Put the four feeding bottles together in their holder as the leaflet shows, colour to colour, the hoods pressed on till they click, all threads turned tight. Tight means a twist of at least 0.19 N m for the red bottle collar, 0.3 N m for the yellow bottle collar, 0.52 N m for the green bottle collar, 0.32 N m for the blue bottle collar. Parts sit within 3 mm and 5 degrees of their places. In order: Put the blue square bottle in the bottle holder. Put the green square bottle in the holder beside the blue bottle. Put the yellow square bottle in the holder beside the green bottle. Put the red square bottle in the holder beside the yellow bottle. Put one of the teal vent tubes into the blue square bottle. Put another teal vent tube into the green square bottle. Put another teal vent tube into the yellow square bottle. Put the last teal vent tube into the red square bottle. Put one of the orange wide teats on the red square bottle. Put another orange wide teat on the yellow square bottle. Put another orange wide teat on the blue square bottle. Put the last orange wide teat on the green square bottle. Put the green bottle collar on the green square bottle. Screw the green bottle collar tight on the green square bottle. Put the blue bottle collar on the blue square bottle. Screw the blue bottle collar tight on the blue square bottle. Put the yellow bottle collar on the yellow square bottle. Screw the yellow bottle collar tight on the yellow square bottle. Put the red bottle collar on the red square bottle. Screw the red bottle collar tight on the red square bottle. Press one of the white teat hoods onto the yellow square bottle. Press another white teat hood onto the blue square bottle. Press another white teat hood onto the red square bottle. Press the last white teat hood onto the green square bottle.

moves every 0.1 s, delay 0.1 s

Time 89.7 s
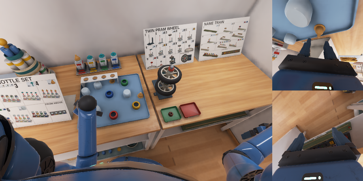C555 R671684291500600500401500512094e601636255 L418664328449582527454500411044e450650240 E507555

L500524499
L500519500500500500478
L500512500
L500507500
hold
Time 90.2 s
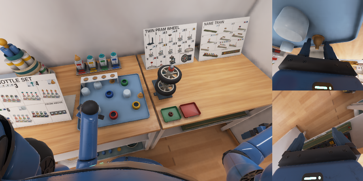C555 R671684291500600500401500512094e601636255 L418674327449582527453500412044e450650235 E507555

hold
hold
hold
hold
hold
L500490500
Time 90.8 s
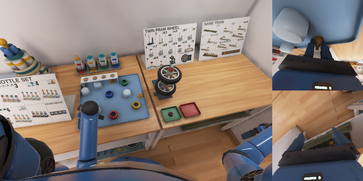C555 R671684291500600500401500512094e601636255 L418675327449582527453500412025e450650235 E507555

L500480501
L499475505
L499474510
L498471521500501500500
L498469531500503500500
